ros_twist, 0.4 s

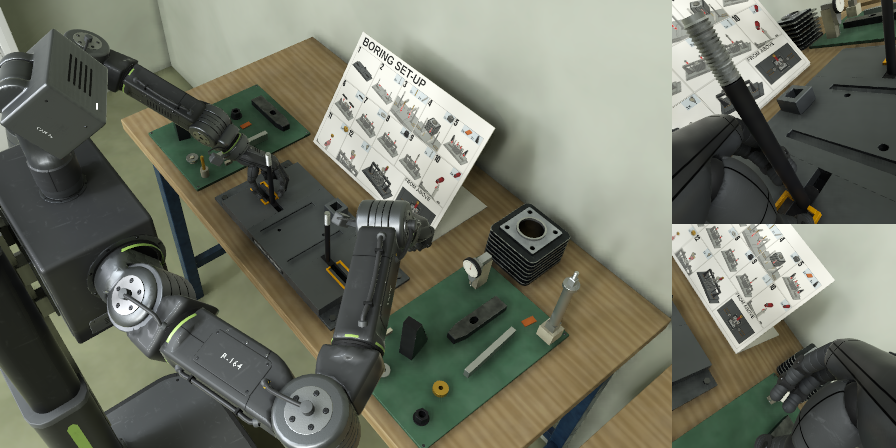R 469 -301 260, 0 0 -100, 94 34 0, 26, tips 13 20 105, 20 59 105, 5 59 105, -9 33 55, -18 33 50. L 469 123 46, -8 -33 -94, -86 50 -10, 32, tips 13 -17 104, 20 -62 105, 6 -61 106, -8 -34 55, -18 -33 50. Base. Camera -51 -797 1162, 40 52 -76, 79 -61 0

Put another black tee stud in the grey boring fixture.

right_twist: {linear: {x: 0.000, y: 0.000, z: 0.000}, angular: {x: 0.00, y: 0.00, z: 0.00}}
right_gripper: {position: 0.027}
right_thumb: {thumb_x: 0.000, thumb_y: 0.000, thumb_z: 0.000}
right_index: {index_x: 0.000, index_y: 0.000, index_z: 0.000}
right_middle: {middle_x: 0.000, middle_y: 0.000, middle_z: 0.000}
right_ring: {ring_x: 0.000, ring_y: 0.000, ring_z: 0.000}
right_little: {little_x: 0.000, little_y: 0.000, little_z: 0.000}
left_twist: {linear: {x: 0.001, y: -0.005, z: 0.000}, angular: {x: 0.00, y: 0.00, z: 0.00}}
left_gripper: {position: 0.029}
left_thumb: {thumb_x: 0.000, thumb_y: -0.005, thumb_z: 0.000}
left_index: {index_x: 0.000, index_y: 0.005, index_z: 0.000}
left_middle: {middle_x: 0.000, middle_y: 0.007, middle_z: 0.000}
left_ring: {ring_x: 0.000, ring_y: 0.000, ring_z: 0.000}
left_little: {little_x: 0.000, little_y: 0.000, little_z: 0.000}
cmd_vel: {linear: {x: 0.000, y: 0.000}, angular: {z: 0.000}}
